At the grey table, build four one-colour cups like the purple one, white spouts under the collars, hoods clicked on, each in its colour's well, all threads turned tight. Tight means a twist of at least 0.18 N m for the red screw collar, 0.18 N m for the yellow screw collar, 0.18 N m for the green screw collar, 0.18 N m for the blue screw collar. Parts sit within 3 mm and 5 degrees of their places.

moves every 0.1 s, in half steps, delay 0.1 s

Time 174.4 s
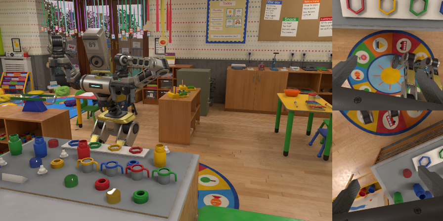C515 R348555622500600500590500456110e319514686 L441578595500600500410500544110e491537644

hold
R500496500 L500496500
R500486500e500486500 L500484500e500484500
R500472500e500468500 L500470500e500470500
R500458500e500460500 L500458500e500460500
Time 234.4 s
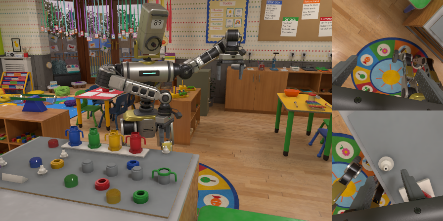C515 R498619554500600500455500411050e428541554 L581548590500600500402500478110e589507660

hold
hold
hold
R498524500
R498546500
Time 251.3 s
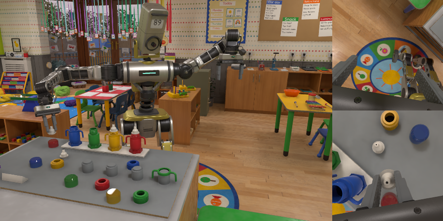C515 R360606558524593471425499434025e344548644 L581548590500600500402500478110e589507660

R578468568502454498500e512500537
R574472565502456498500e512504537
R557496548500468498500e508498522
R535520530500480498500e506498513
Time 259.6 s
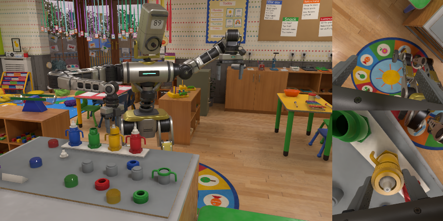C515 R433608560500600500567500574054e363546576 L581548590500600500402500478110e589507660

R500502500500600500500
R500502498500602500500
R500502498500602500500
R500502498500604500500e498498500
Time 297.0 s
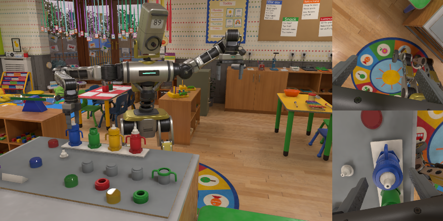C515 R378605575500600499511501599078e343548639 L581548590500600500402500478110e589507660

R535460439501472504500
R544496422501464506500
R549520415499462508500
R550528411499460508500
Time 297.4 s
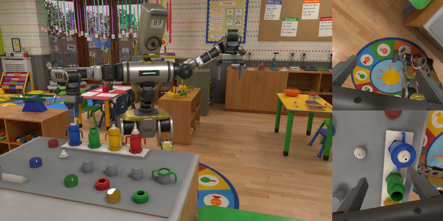C515 R385596563496600500491500600078e342545620 L581548590500600500402500478110e589507660

R550528411497460506500
R550528411497460506500e539492403
R549528413497460506500e544490408 Le500498500
R549528413495460505500
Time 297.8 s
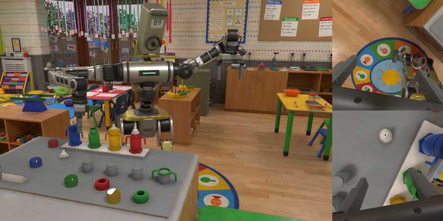C515 R396602544492600497461499592078e349543595 L581547590500600500402500478110e589507661

R550526411493460507500
R550526411493460505500 L500498500
R550526409495460505500
R550526409493460505500
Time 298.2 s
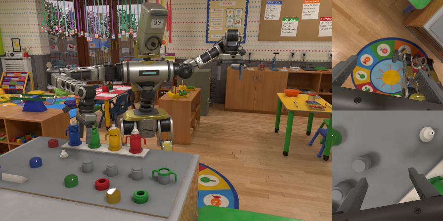C515 R408608524489599491435500576078e361543578 L581548590500600500402500478110e589507661

R550528409493460505500e567504442
R550528411493460503500
R550526409491460503500
R550526409491460503500
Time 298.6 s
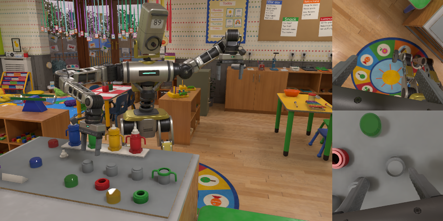C515 R420614505489598484415499553078e377545565 L581548590500600500402500478110e589507661

R550526409491460503500
R550526409491460503500
R544524420491464503500
R536518435492472501500
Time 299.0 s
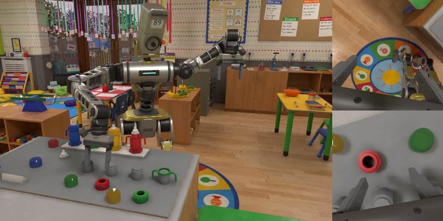C515 R431620485494597477403499525078e396550556 L581547590500600500402500478110e589507661

R522512457494482499500
hold
hold
hold
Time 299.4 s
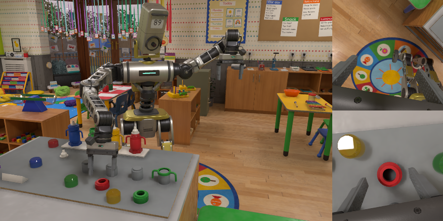C515 R437623476497596473401500511078e408554554 L581548590500600500402500478110e589507661

hold
hold
R498524498
R498546498
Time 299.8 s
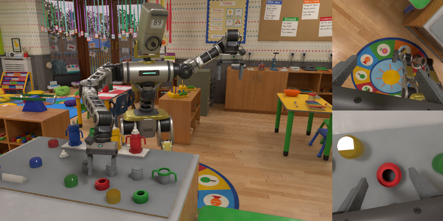C515 R437623476497596473401500511078e407554554 L581547590500600500402500478110e589507661

R500550498
R500538498
R500522500
hold
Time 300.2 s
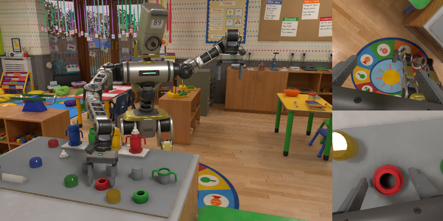C515 R437632476497596473401500511078e412560555 L581547590500600500402500478110e589507660

hold
R500500500500500500471
hold
hold
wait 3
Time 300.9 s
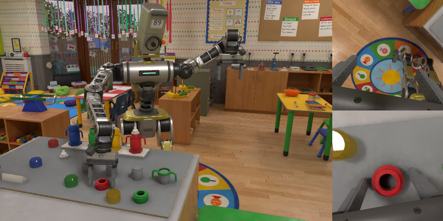C515 R437633476497596473401500511066e413560555 L581547590500600500402500478110e589507660

hold
hold
R500494500500500500494
R499468504
R502440511
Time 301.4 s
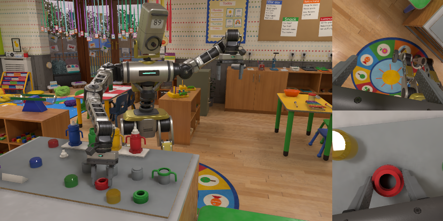C515 R437632476497596473401500511053e412560555 L581548590500600500402500478110e589507661

R511434532
R519440556
R522450573
R526458584
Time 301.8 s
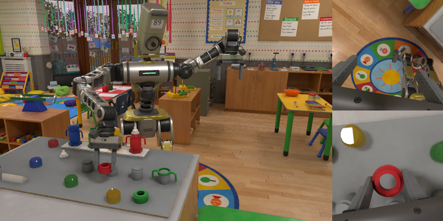C515 R440618485497596472401500511053e400551555 L581548590500600500402500478110e589507660

R529462588
R529462590e465468512 Le500500500
R529464590
R529464590
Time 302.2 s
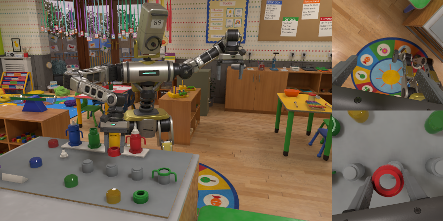C515 R446609504497596472401500511053e389544558 L581547590500600500402500478110e589507660

R531462591
R531462591
R529462590
R529462588
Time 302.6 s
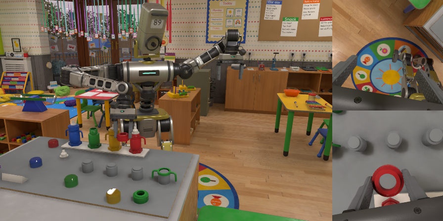C515 R452601524497596472401500511053e385539560 L581548590500600500402500478110e589507660

R531462589e515474496
R531464589e523472494
R528480584e524482492
R524502573
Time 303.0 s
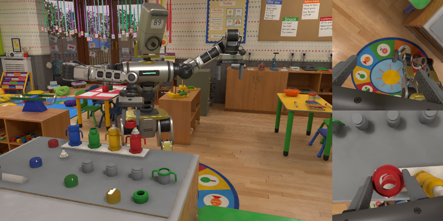C515 R458593544497596472401500511053e387534560 L581547590500600500402500478110e589507660

R517526545
R507544517
R501536504
hold
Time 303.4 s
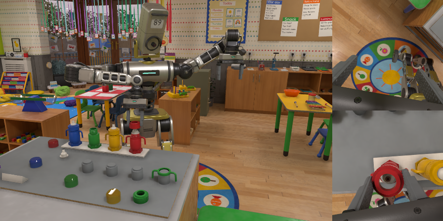C515 R461599552497596473401500511053e391536558 L581548590500600500402500478110e589507660

hold
hold
R500516500
R502534500
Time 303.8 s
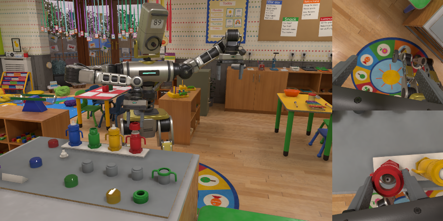C515 R461600552497596473401500511053e391537558 L581547590500600500402500478110e589507660

R502538500
R500530500
R500516500
hold
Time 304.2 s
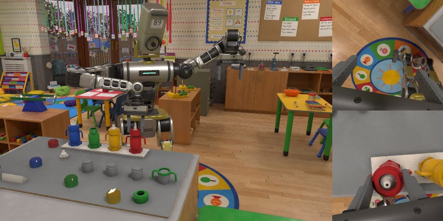C515 R461608552497596473401500511053e392541557 L581547590500600500402500478110e589507660

hold
hold
R500502500500500500517
hold
hold
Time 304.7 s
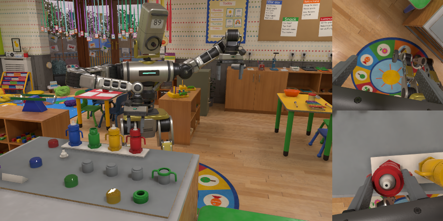C515 R461608552497596473401500511062e392541557 L581547590500600500402500478110e589507660

hold
R500498500504492501500
R502500500514478500500
R502500500522466500500
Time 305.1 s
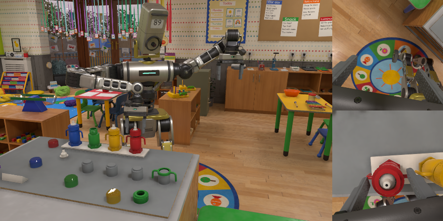C515 R461608552498596474400500508070e392541557 L581547590500600500402500478110e589507660

R502500502528458501500
R499500504528458503500
R499500504524462504500e504496499
R500500502515448505500
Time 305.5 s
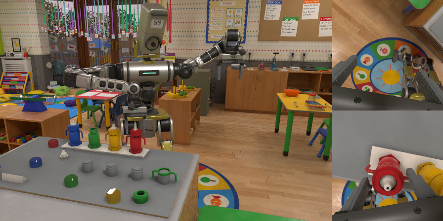C515 R461608553501600493402500480070e389542558 L581547590500600500402500478110e589507660

R500500500506420503500
R500500500502400500500
R500500500500394500500
R500500500500392500500
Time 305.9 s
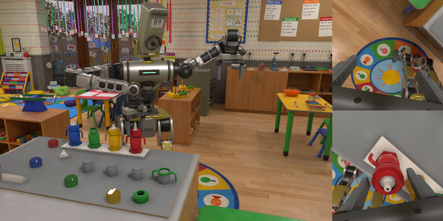C515 R461608553500600500428500430070e390541558 L581548590500600500402500478110e589507661

R500500500500392500500e500494500
R500500500500392500500
R500500500500392500500
R500502500500392500500
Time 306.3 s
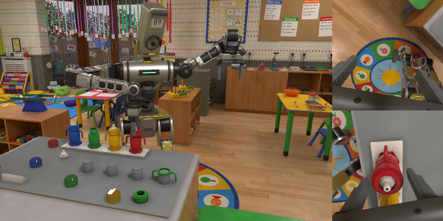C515 R461608553500600500502500400070e390541558 L581547590500600500402500478110e589506661

R498502500500394500500
R498500500500394500500
R500500500500392500500e502494500
R500500500500392500500
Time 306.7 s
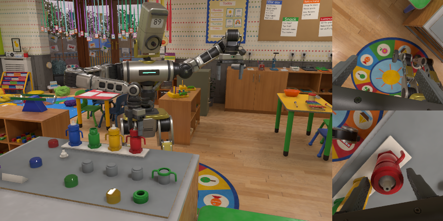C515 R461608553500600500574500433070e390541558 L581547590500600500402500478110e589506661

R500500500500392500500
R500500500500392500500
R500500500500392500500e500496500
R502500500500394500500
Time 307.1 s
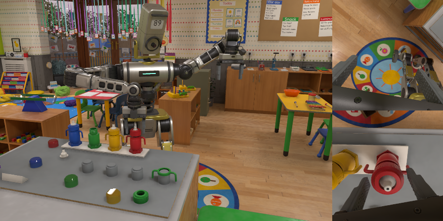C515 R461608553500600500600500509070e390541558 L581547590500600500402500478110e589507660

R502500500500394500500
R500502500500392500500
R498500500500392500500e502494500
R500500500500418500500
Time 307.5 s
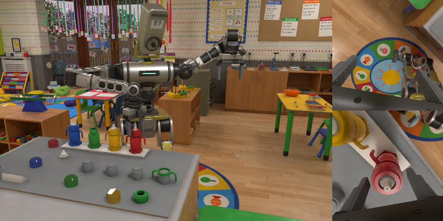C515 R461608553500600500561500579070e390541558 L581548590500600500402500478110e589507660

R500500500500460500500
R500500500500490500478
hold
R500500500
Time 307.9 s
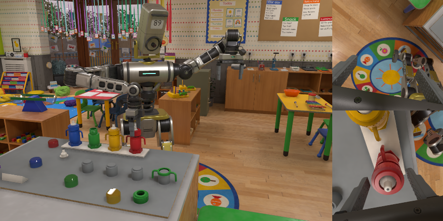C515 R461608553500600500527500596065e390540558 L581547590500600500402500478110e589507660

hold
R500500500500524500500
R500500500500568500493
R500502500500598500504
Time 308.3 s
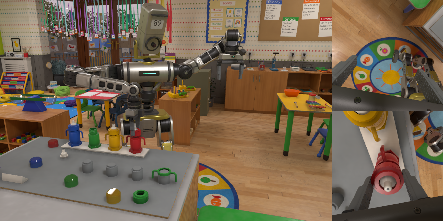C515 R461608553500600500535500594054e390540558 L581547590500600500402500478110e589507660

R500502500500608500500
R500502500500608500500e504498499
R500502500500608500500
R500502500500608500500
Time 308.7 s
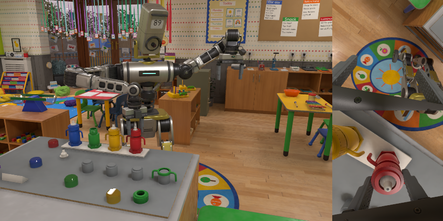C515 R461608553500600500591500542054e390540558 L581547590500600500402500478110e589507660

R500502500500608498500
R500502500500608498500e502500500
R502502500500608500500
R502500500500608500500
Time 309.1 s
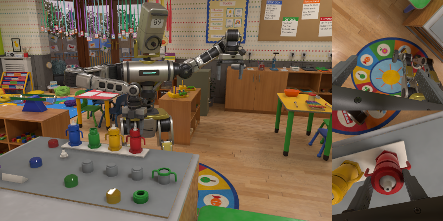C515 R461608553500600500593500462054e390541558 L581547590500600500402500478110e589507661

R502502500500610498500
R500502500500610498500
R502502500500608498500e496498501
R502502500500608498500
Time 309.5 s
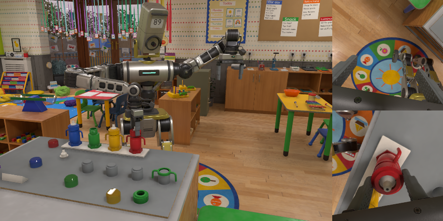C515 R461609553499600500534500406054e390542558 L580547590500600500402500478110e589507661

R502502500500608498500
R502502500498608498500
R502502500498608500500
R502502498500608500500e498498500
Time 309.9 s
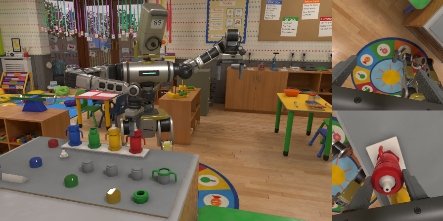C515 R461609553500600500455500411054e390542558 L580547590500600500402500478110e589507660

R500502498500608498500
R500502498498608498500
R502502498498608500500
R502502498500608500500e500502500
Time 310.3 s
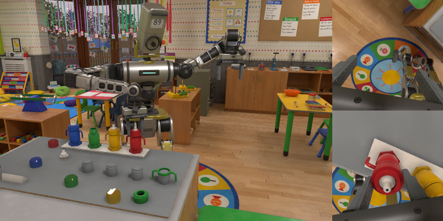C515 R461609553500600500404500473054e390542558 L581547590500600500402500478110e589507661

R500502498500608500500
R500502498498610500500
R500502500498610500500
R500502500498608500500e500498500
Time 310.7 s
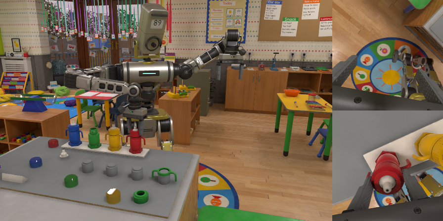C515 R461609553500600500415500552054e390543558 L581547590500600500402500478110e589507660

R500502498500608500500
R500502498500584500500
R500500500500540500500
hold
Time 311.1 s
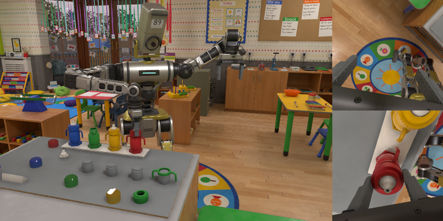C515 R461609553500600500474500596054e390543558 L581547590500600500402500478110e589507661

hold
hold
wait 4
R500502502500500500512
hold
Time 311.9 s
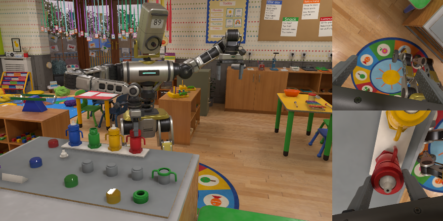C515 R461609553500600500478500597054e390543558 L581547590500600500402500478110e589507660

hold
hold
R500500500500476500500
R500500500500430500500
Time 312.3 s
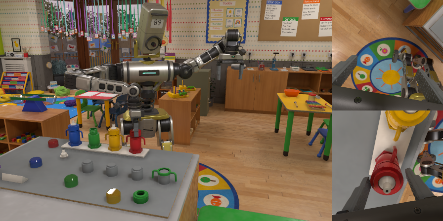C515 R461609553500600500475500597066e390543558 L581547590500600500402500478110e589507660

R500500500500400500500e500492500
R500500500500392500500
R500498498500392500500
R500500500500392500500
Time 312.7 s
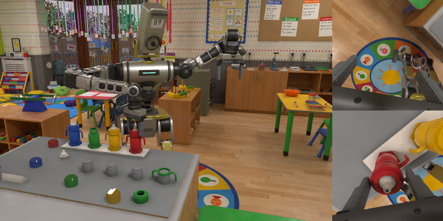C515 R461609553500600500417500555066e390542558 L581547590500600500402500478110e589507661

R500500500500390500500
R500500500500390500500
R500500500500392500500e500492500
R500500500500390500500
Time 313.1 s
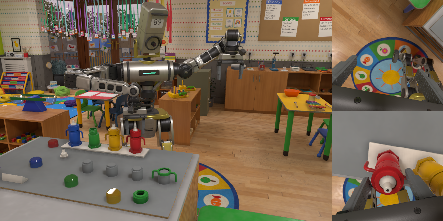C515 R461609553500600500403500476066e390543558 L581548590500600500402500478110e589507661

R500500500500390500500
R500500500500392500500
R500500500500392500500
R500500500500390500500e500494500
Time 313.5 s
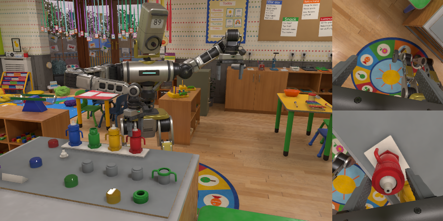C515 R461609553500600500453500412066e390542558 L581547590500600500402500478110e589507661

R500500500500390500500
R500500500500390500500
R500500500500392500500
R500500500500392500500
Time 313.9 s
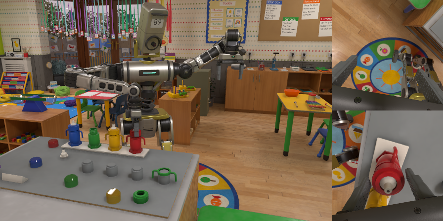C515 R461609553500600500534500406066e390541558 L581547590500600500402500478110e589507661

R500500500500390500500e502494500
R500500500500390500500
R500498500502392500500
R500500500502392500500
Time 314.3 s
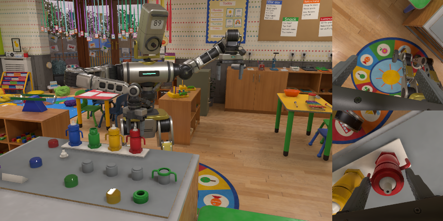C515 R461609553500600500592500462066e390541558 L581548590500600500402500478110e589507660

R500500500500390500500e500498500
R500500500500390500500
R500500500500392500500
R500502500500392500500e500496500
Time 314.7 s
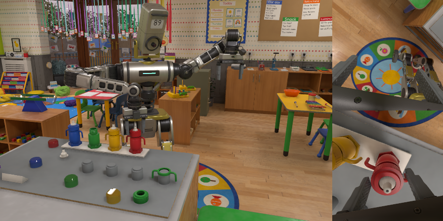C515 R461609553500600500591500542066e390541558 L581547590500600500402500478110e589507660

R500500500500390500500
R500500500500390500500
R500500500500416500500
R498500500500460500500
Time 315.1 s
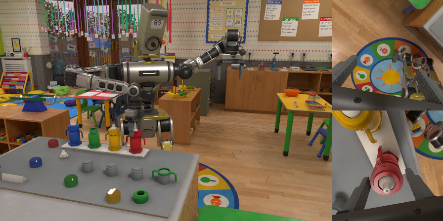C515 R461609553500600500532500595066e390541558 L581548590500600500402500478110e589507660

hold
R500500500
R500500500500500500483
hold
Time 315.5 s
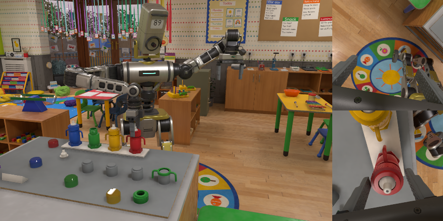C515 R461609553500600500522500597066e390541558 L581547590500600500402500478110e589507660

hold
hold
R500500500500526500500
R500500500500570500493e500496500
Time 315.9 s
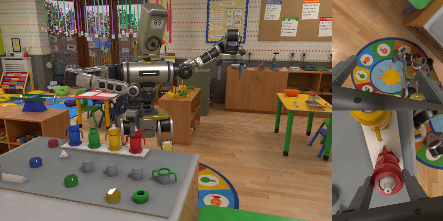C515 R461609553500600500525500597054e390541558 L581547590500600500402500478110e589507660

R500500500500600500504
R500500500500608500500
R500500500500608500500
R500500500500608500500e500498500
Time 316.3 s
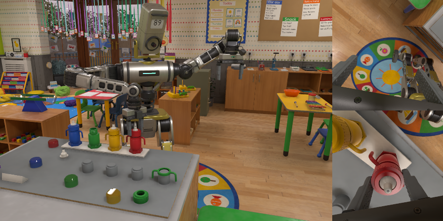C515 R461609553500600500583500555054e390541558 L581547590500600500402500478110e589507660

R500500500500610500500
R500500500502610500500
R500500500502608500500
R500500502500608500500
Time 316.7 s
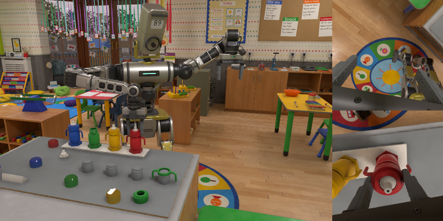C515 R461609553500600500597500476054e390541558 L581547590500600500402500478110e589507660

R500500502500610500500e500498500
R500500502502610500500
R500500500502610500500
R500500502502610500500
